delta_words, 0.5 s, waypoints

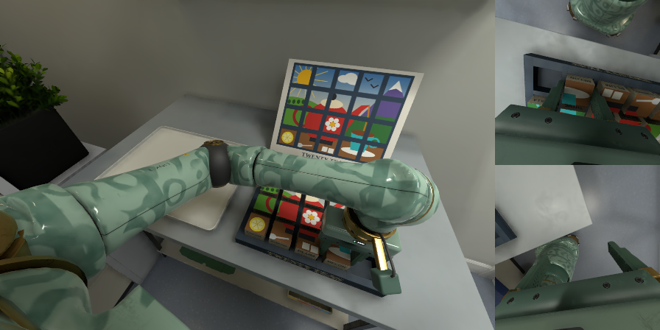R 366 372 -30, 0 100 0, 87 0 -50, 110. L 186 409 150, -1 100 0, -94 -1 35, 49. Base. Head 30 45. Camera 451, 0 71 71, 100 0 0

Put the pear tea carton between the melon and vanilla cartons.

R right 0 L left 1 up 25 away 1
